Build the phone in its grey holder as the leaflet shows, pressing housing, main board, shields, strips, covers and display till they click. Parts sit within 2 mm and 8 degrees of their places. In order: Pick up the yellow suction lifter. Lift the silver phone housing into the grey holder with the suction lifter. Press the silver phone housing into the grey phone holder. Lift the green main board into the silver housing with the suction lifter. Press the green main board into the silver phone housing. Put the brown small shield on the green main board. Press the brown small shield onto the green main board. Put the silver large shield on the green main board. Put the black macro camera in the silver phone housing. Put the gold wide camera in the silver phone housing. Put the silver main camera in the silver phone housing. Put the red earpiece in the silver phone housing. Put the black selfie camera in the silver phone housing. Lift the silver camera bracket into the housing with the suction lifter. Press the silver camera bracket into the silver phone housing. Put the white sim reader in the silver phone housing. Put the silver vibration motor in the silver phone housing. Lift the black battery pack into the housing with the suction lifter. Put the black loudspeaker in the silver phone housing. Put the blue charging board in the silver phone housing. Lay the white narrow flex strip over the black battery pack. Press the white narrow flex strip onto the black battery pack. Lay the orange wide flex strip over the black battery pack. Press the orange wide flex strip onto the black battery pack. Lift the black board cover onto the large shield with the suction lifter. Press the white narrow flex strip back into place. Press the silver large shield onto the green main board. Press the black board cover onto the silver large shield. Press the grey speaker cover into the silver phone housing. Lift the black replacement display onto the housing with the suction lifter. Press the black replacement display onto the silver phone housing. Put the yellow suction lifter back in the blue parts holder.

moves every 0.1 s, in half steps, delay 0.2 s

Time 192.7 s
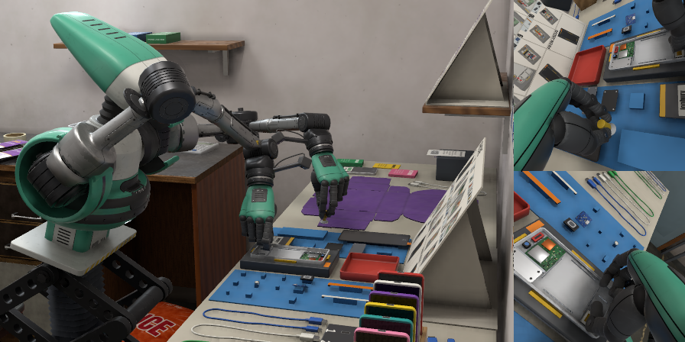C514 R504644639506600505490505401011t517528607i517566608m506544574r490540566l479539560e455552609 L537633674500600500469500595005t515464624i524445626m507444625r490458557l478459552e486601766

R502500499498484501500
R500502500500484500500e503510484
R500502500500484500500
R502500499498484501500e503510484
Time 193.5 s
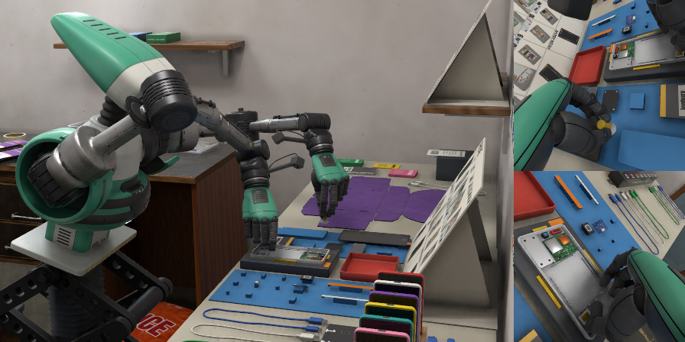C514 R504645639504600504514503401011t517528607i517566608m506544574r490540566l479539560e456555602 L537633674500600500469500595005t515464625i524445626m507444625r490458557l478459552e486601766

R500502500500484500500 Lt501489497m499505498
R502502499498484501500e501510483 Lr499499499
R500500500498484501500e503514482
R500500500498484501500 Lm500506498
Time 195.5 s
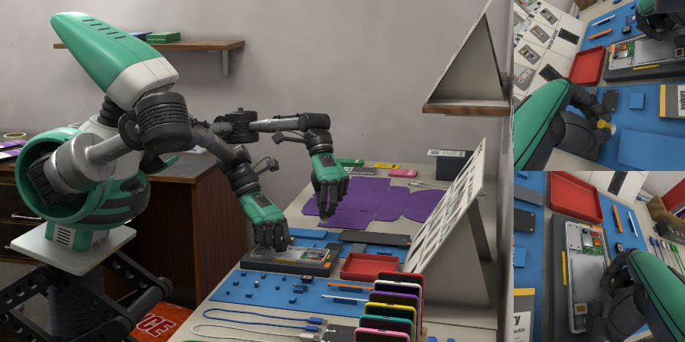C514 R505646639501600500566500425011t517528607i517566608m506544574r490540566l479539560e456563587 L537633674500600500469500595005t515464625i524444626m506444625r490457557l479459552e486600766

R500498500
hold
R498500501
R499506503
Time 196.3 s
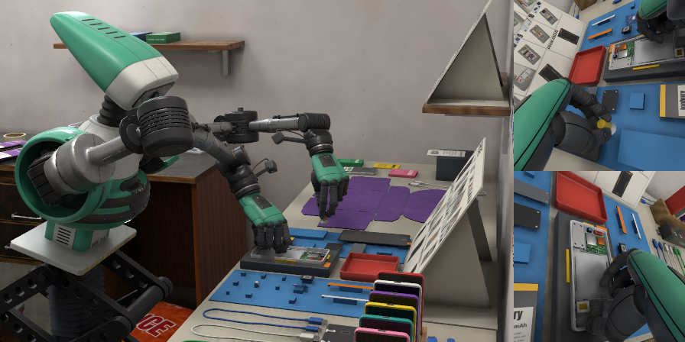C514 R505647640500600500568499427011t517528607i517566608m506544574r490540566l479539560e456564587 L537633674500600500469500595005t515464625i524444626m506444625r490457557l479459552e486600766

hold
R497492499
R497482497
R497476497
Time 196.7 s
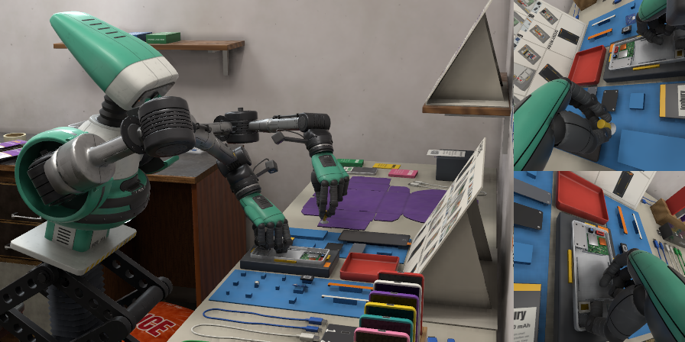C514 R505647640500600500568499427011t517528607i517566608m506544574r490540566l479539560e457564587 L537633674500600500469500595005t515464625i524444626m506444625r490457557l479459552e486600766

R499478498
R500486500 Lt500492498i498506498r500501500
hold
hold
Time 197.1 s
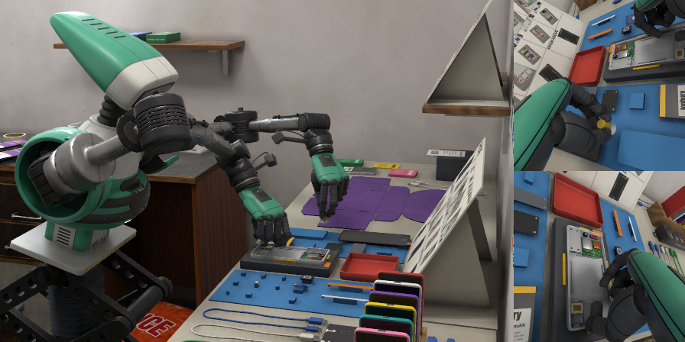C514 R505643640501600500568499427011t517528607i517566608m506544574r490540566l479539560e455563586 L537633674500600500469500595005t515464625i524445626m506444625r490457557l479459552e486600766

hold
R499492496500492500500t500501499i500499499
R497484490500482500500t501505498i501495498m500500499r500500499l500500499
R495486483500474500500t500502500i500497500m500500501r500501500l500501500
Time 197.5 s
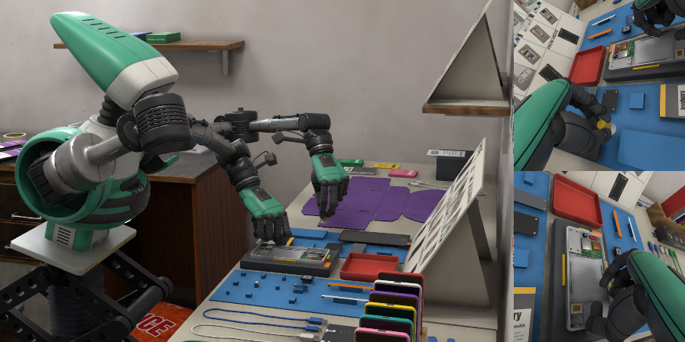C514 R505642639500600500570499428011t517528607i517565608m506544574r490540566l479539560e454562585 L537634674500600500469500595005t515464625i524445626m506444625r490458558l479459552e486600766

R493494479500466500500t501504499i501496499m500499500r500500499l500500499
R493500479500462500500t501509496i502492496m500500498r500500497l500500498
R495502478500462500500t500499500i500499500m500501500r500499500l500499500e464502453
R495500477500462500500t500503499i500496499m500500499r500500499l500500499e460502454
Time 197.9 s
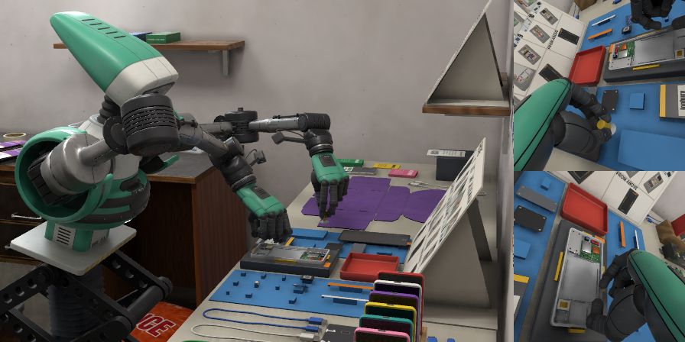C514 R504641636500600500583499444005t518532606i518562607m506543574r490540566l479539559e450562579 L537633674500600500469500595005t515464625i524445626m506444625r490458558l479459552e486600766

R493500477500462500500t500496503i499505503m500500502r500500502l500500502e458504453
R493498479502462499500t500498502
R493498479502462499500
R493500477500462500500
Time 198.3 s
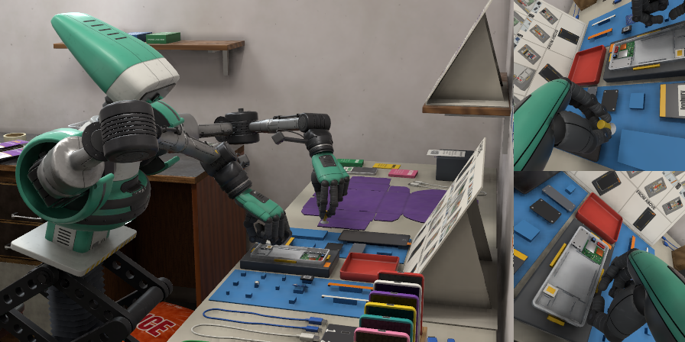C514 R503641631501600499595499470002t518534605i518560607m506543574r490540565l478539559e442563569 L537633674500600500469500595005t515464625i524445626m506444625r490458558l479459552e486601766

R495500477500462500500
R495500478500462500500
R493500479500462500500e456514468
R493498479502460499500e455512472
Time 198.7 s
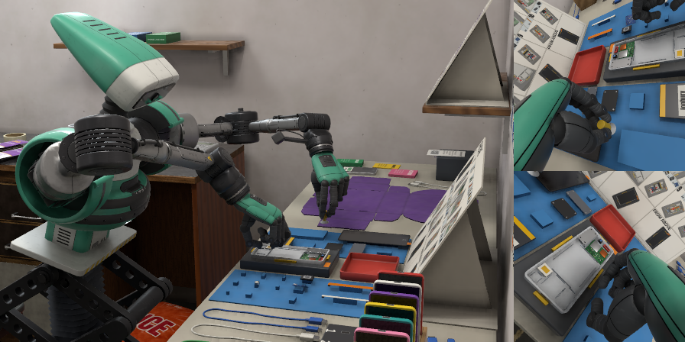C514 R502641625500600499600500502006t518532607i518562608m506543574r490540566l478539560e431568557 L537634674500600500469500595005t515464625i524445626m506444625r490458558l479459552e486601766

R495498477502460499500
R495498477500462500500
R495500477500462500500
R495500478500462500500
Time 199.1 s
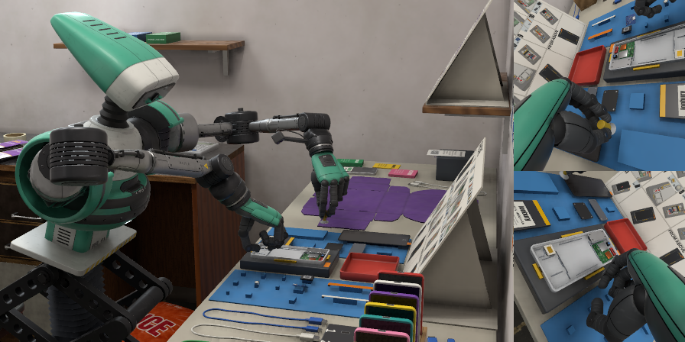C514 R501641620500600500595500531006t518532607i518562608m506543574r490540566l478539560e422571551 L537633674500600500469500595005t515464625i524445626m506444625r490458558l479459552e486601766

R495500478500462500500
R495498478500462500500
R495498477500462500500
R495500477500460500500e489516493
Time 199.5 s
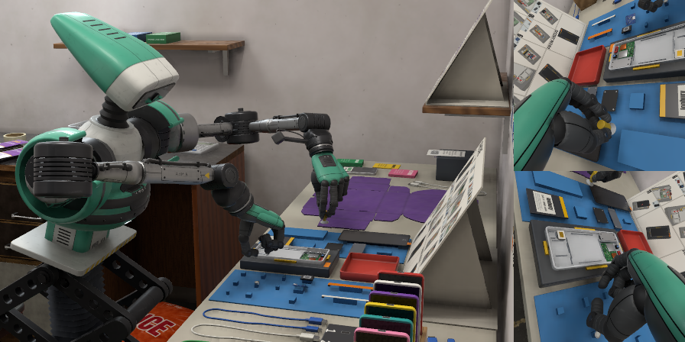C514 R500641616500600500583500556006t518532607i518562608m506543574r490540566l478539560e417576548 L537633674500600500469500595005t515464625i524445626m506444625r490458558l479459552e486601766

R495500477500460500500
R495500478500462500500
R493500477500462500500
R493500477500460500500
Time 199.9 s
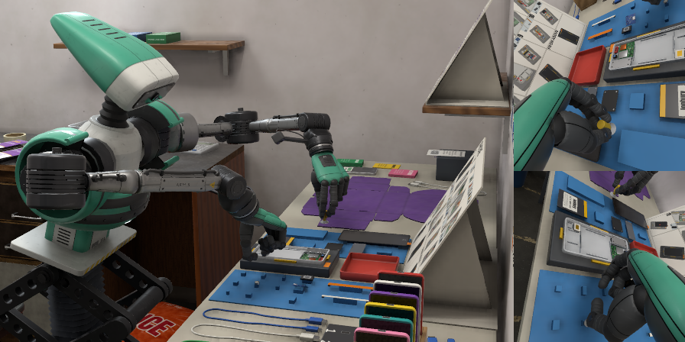C514 R498641611500600500566500575006t518532607i518562608m506543574r490540566l478539560e415578547 L537633674500600500469500595005t515464625i524445626m506444625r490458558l479459552e486601766

R495502478500460500500
R495506478499462498500
R496516480499466498500
R496532489500480500500e513510502
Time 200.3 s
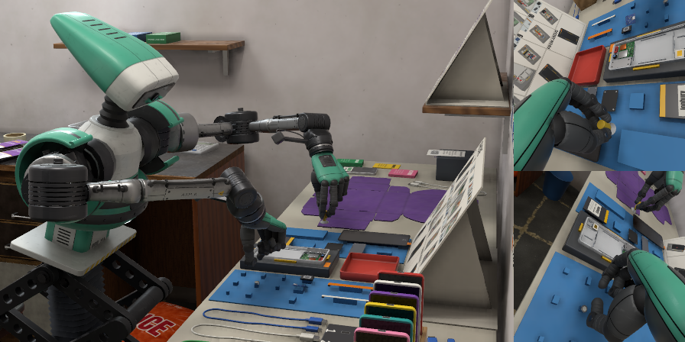C514 R497642606500600500542500591006t518532607i518562608m506543574r490540566l478539560e416583546 L537633674500600500469500595005t515464625i524445626m506444625r490458558l479459552e486601766

R499542496499492503500e511504503
R499528498498498501500
R500510500
hold
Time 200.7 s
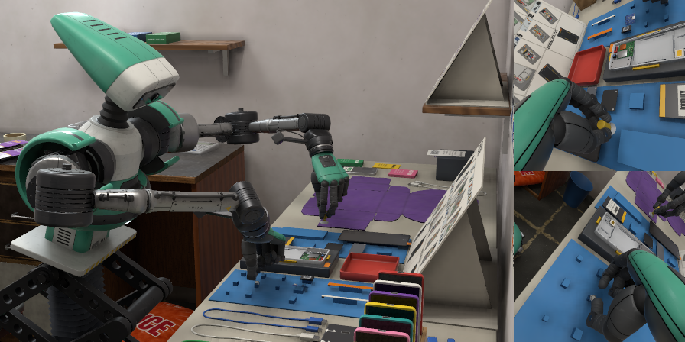C514 R497649604500600500529500596006t518532607i518562608m506543574r490540566l478539560e418585546 L537633674500600500469500595005t515464625i524445626m506444625r490458558l479459552e486600766

hold
R500504500
R500510500
R500512500
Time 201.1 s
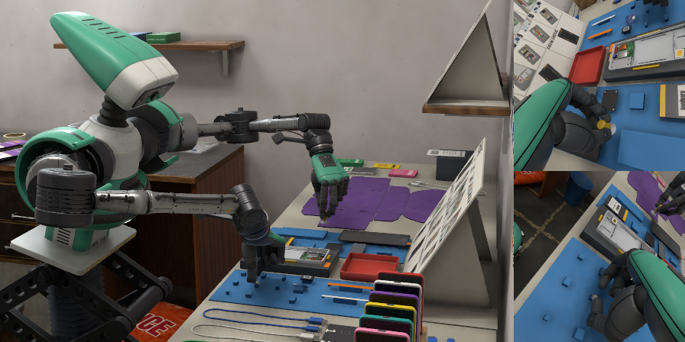C514 R497650604500600500529500596006t518532607i518562608m506543574r490540566l478539560e418586546 L537634674500600500469500595005t515464625i524445626m506444625r490458558l479459552e486600766

R500510500
R500506500
hold
hold
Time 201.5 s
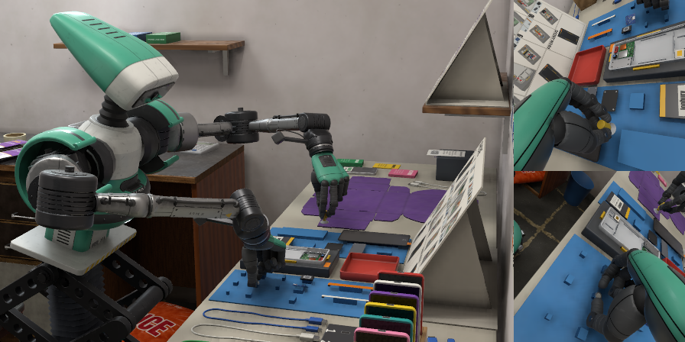C514 R497652604500600500529500596006t518532607i518562608m506543574r490540566l478539560e419586546 L537633674500600500469500595005t515464625i524445626m506444625r490458558l479459552e486600766

Rt500503500i500497500
Rt500505500i500495500
Ri500495500
Ri501495500
Ri501495500 Lt499491497
Rt500498499i500498499l501500499
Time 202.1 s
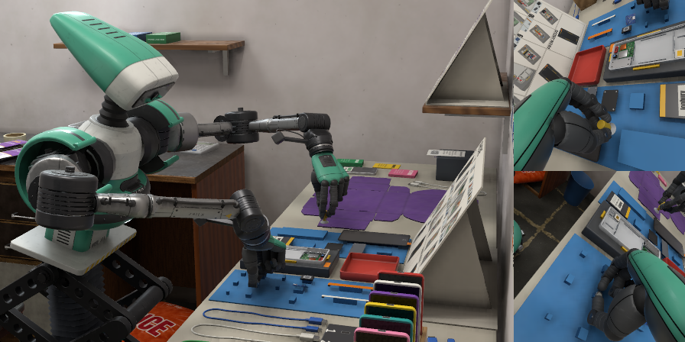C514 R497652604500600500529500596000t518536607i518558608m506543574r490540566l478539560e419586546 L537633674500600500469500595005t515464625i524445626m506444625r490458558l479459552e486600766

Rt500501497i500497497m500500497r500500498l501500498
Rr500500497l501500497
Rt501505498i501496498m500500497
Rt500504499i500497499m500500497r500500497l501500497
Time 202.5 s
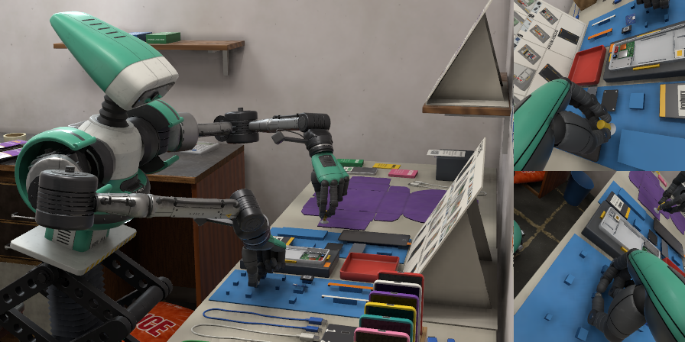C514 R497652604500600500529500596000t518535606i519556608m506543574r490540566l479539559e419586546 L537633674500600500469500595005t514464625i524445626m506444625r490458558l479459552e486600766

Rt500502500i500498500m500500497r500500497
Rm500500497l500501498
Rr500501498
R500496500t500503499i500497499
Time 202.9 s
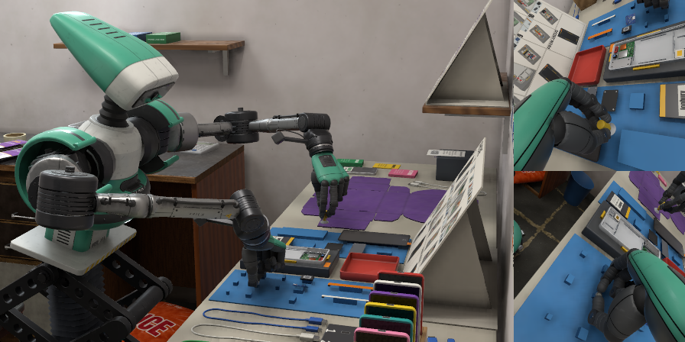C514 R497652604500600500529500596000t518535606i519556608m507544569r490540561l479539555e419586546 L537633674500600500469500595005t514464625i524445626m506444625r490458558l479459552e486600766

R499484498 Lt501491498
R500468500
R499456504
R500454513
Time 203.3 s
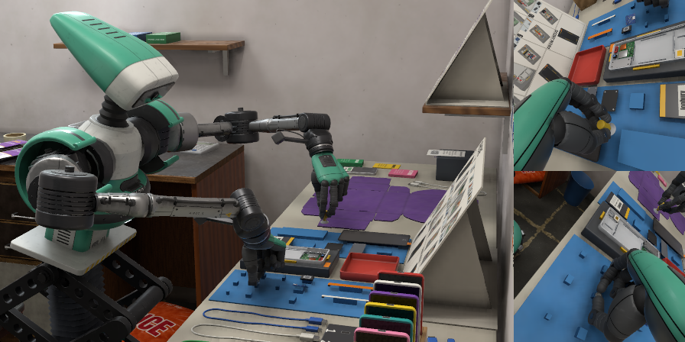C514 R497651604500600500529500596000t517535607i518556608m507544568r490541560l479540555e419586546 L537634674500600500469500595005t514464625i524445626m506444625r490458558l479459552e486600766

R503466541502500499500e515480508
R507482573504500499500e535478516
R509494594504500499500
R509496600504500499500
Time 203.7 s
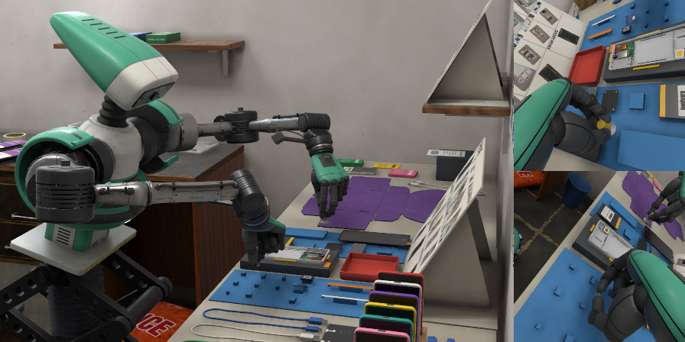C514 R498642610501600501529499596000t517535607i518556608m507544568r490541560l479540555e421582548 L537634674500600500469499595005t514464625i524445626m506444625r490458558l479459552e486600766

R507502601506500498500e553486527
R509500600506500498500t501503498r500501500e555482533
R508502598506500498500t501504498i501497498e556482539
R508504590i501496498m500501499r500501499l500501499
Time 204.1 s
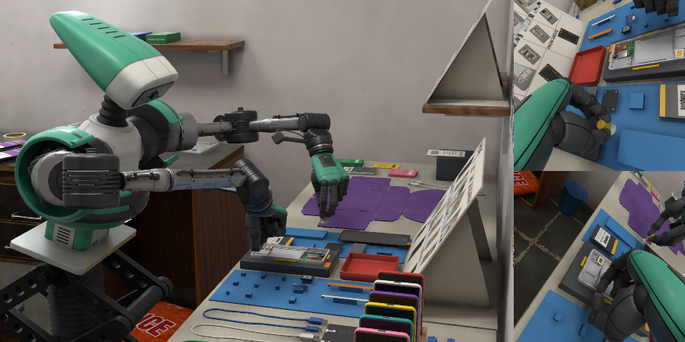C514 R499641629501600503529497596000t517535607i518556608m507544568r490541560l479540555e430579552 L537633674500600500469500595005t514464625i524445626m506444625r490458558l479459552e486600766

R504522558504500499500t501505498m500501498r499501498
R502532525l500501498 Lt502491497
R501526504m500500498
Rt500503498i500497498m500500499
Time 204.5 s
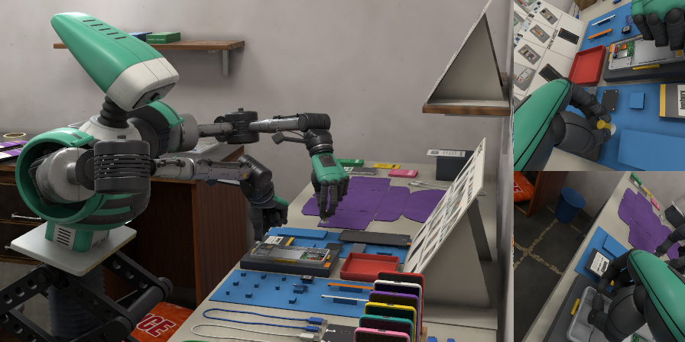C514 R501644648502600506529494596000t518535607i519556608m507545566r490542559l478541554e441578560 L537633675500600500469500595005t514464625i524445626m506444625r490458558l479459552e486601766

Rm500500501r500500501l501499501
hold
R498500501t500503499m500499502
R498504501r500500501l500500501
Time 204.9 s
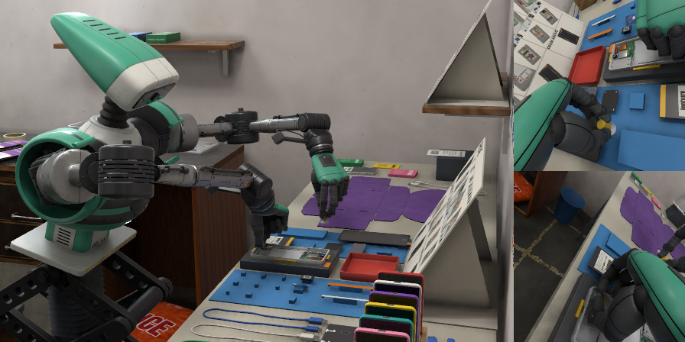C514 R501647648502600507529493595000t518535606i518556608m507544566r490542559l479541553e442579560 L537633674500600500469500595005t515464625i524445626m506444625r490458558l479459552e486601766

R501506502
R501504502
hold
Lt502490497m500505497r500499499l500500499
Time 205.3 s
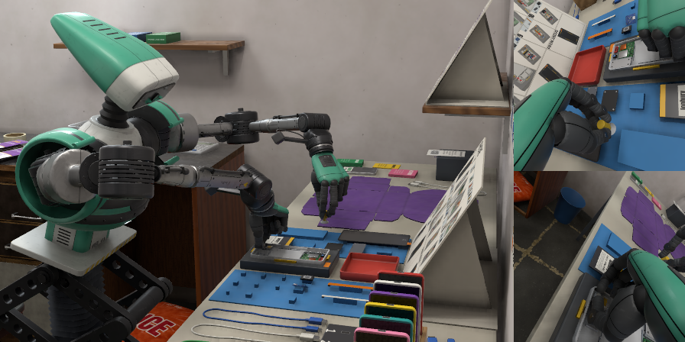C514 R501647648502600507529493595000t518535607i519556608m507543567r490542560l478540554e442579560 L537633674500600500469500595005t515464625i524445626m506444625r490458558l479459552e486601766

hold
Rt500502499i500498499 L496498499500498500500t502489497i499506498
Rt500501500i500499500 L476492497497494499500m500505498r500500499
Rt500499500i500501500 L451488492497488499500i498506497
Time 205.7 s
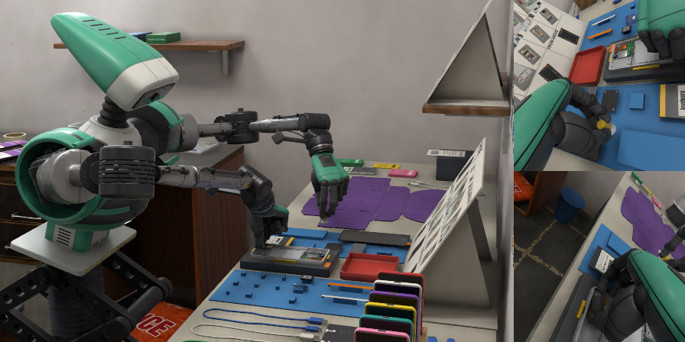C514 R501647648502600507529493595000t518535607i519556608m507543567r490542560l478540554e442579560 L537633674500600500469500595005t515464625i524445626m506444625r490457557l478459552e486601766

R498500501t500498500i500502500 L425490488496482499500
R498498501t500497500i500503500 L407498484495478497500t501488496i498507497m500506497l500499500
R498486501t500497500i499503500 L405510484495478497500e474490529
R500470500t500497500i499505500m500500501r500500501 L416522487496480499500
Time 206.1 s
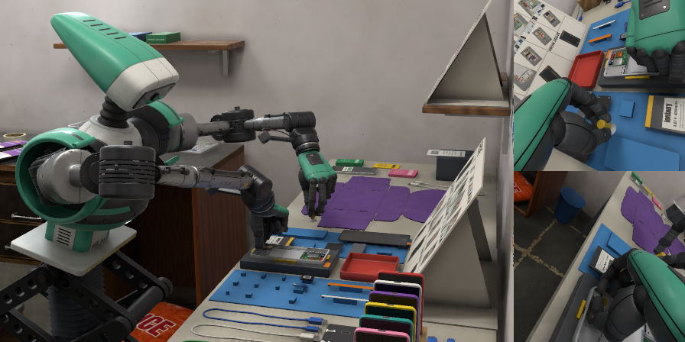C514 R501648648502600507529493595001t518534607i519556608m507543567r490542560l478540554e442579560 L527632672501600498461502592005t515464625i524445626m506444625r490457556l478459551e483600770

R500456500t500499500m500500504r500499503l500499502 L447532492496488501500m500506498
R499452498500502500500m500500502r500498503l500499504 L480542498
R498450492498506501500m500500505r500498503e486474496 L497530499
R495452485499510503500m500500502r500500502l501499502e478468497
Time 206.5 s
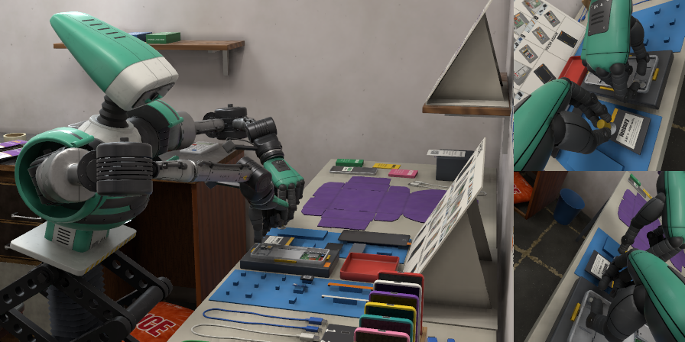C514 R501642648502600507529493595006t518531607i518561608m507543569r490541561l478540555e441577560 L511636669503600495449506586004t515464625i525445626m506444625r490457556l478458551e478599774

R486470471499520504500m500500502r500500502l501500501
R480490456498530507500m500500502l501500501
R477498448496536508500r500500502 L500498500
R477500449496538508500
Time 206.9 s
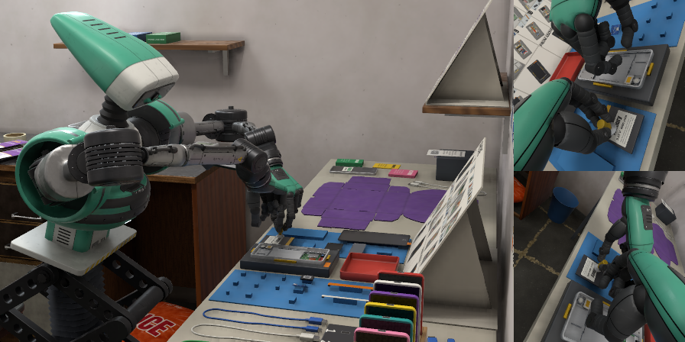C514 R499633645501600506537494593006t518531607i518562608m507543572r490540564l479539559e436571558 L510640669502600495449505586004t515464625i525445626m507444626r490457556l478458551e478601775

R478498450498538507500
R478498450496536508500
R479500448496536508500e451510478
R479500448496536508500e452526473
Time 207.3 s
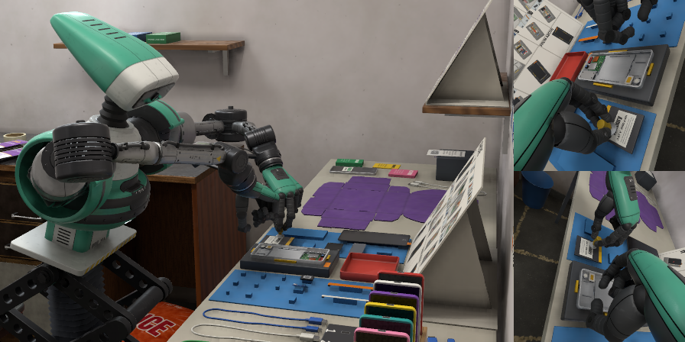C514 R494633632497600504564499576006t518531607i518562608m507543574r490540566l479539559e421568552 L511640669502600495449505586004t515464625i525445626m507444626r490457556l478458551e478601775

R477500448496536508500e453522479
R478498452496534508500e459520484
R485506465497526505500e473524488
R491514478497516503500e485516492
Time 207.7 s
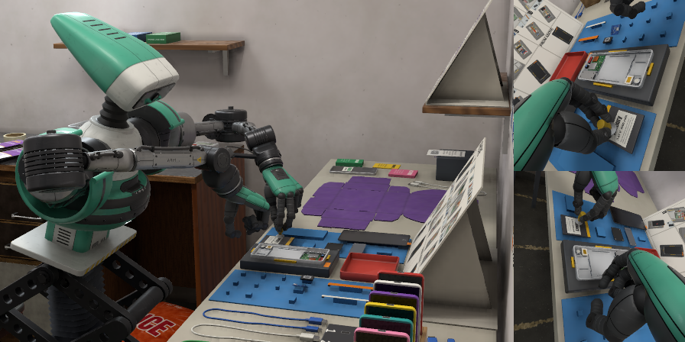C514 R489633620493600503583504556006t518531607i518562608m507543574r490540566l479539559e411573547 L511640669502600495449505586004t515464625i525445626m507444626r490457556l478458551e478601775

R496512489497508503500e494508496
hold
R500498500500500500500
hold
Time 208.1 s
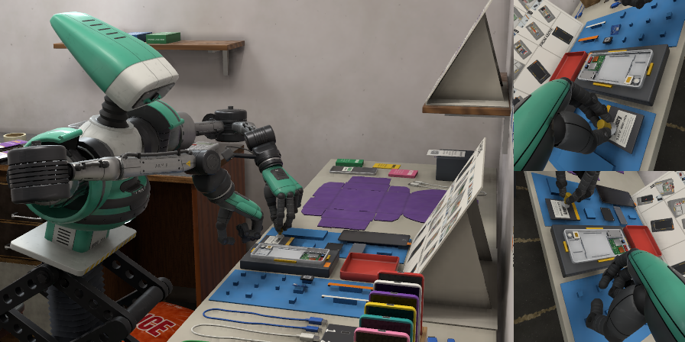C514 R488635616491600503588507547006t518531607i518562608m507543574r490540566l479539559e409575546 L511640669502600495449505586004t515464625i525445626m507444626r490457556l478458551e478601775

R498500501
L500506500502498499500
L502512499
L502512499502500499500t502489497m499507497
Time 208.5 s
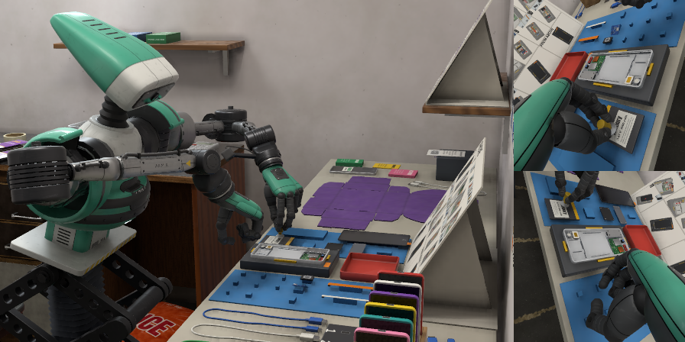C514 R487635616491600503588507547006t518531607i518562608m507543574r490540566l479539559e409576546 L511640669502600495449505586004t515464625i525445626m507444626r490457556l478458551e478601774

L500508500
L500504500
L500504500
hold
